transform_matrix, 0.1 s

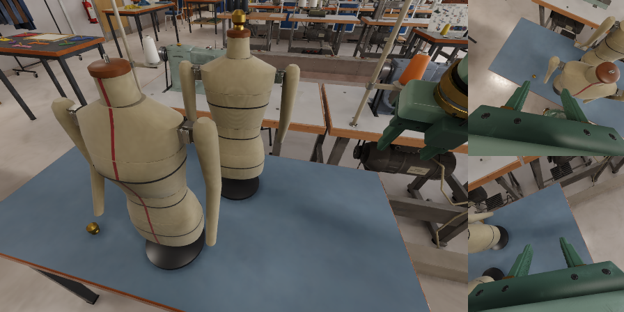R 459 -301 339, 37 -17 -91, -42 -91 -1, 54. L 410 281 494, 51 8 -86, -1 -100 -10, 62. Base. Head -2 41. Camera 194 -3 559, 75 -2 -66, -3 -100 0
right matrix: 0.826 -0.423 0.372 0.459 -0.389 -0.906 -0.165 -0.301 0.407 -0.008 -0.913 0.339; gripper: 0.054
left matrix: 0.863 -0.013 0.506 0.410 -0.061 -0.995 0.079 0.281 0.502 -0.099 -0.859 0.494; gripper: 0.062
base: 0.000 0.000 0.000
head: -0.030 0.720

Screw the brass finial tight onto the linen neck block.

right matrix: 0.826 -0.423 0.372 0.459 -0.389 -0.906 -0.167 -0.301 0.408 -0.007 -0.913 0.339
left matrix: 0.869 0.047 0.492 0.402 -0.021 -0.991 0.132 0.331 0.494 -0.125 -0.860 0.468
